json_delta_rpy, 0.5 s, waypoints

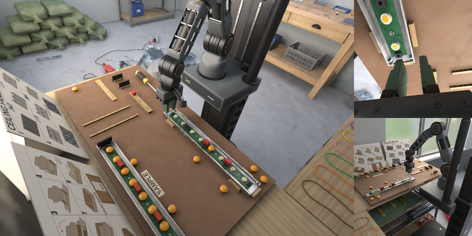R 427 97 99, 0 1 -100, 100 0 0, 24. Base. Camera 850 581 680, -50 -50 -71, -77 64 9

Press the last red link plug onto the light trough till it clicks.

{"arm": {"position": {"x": 31.1, "y": -190.8, "z": -12.2}, "rotation": {"roll": -0.7, "pitch": -0.1, "yaw": 0.5}}}
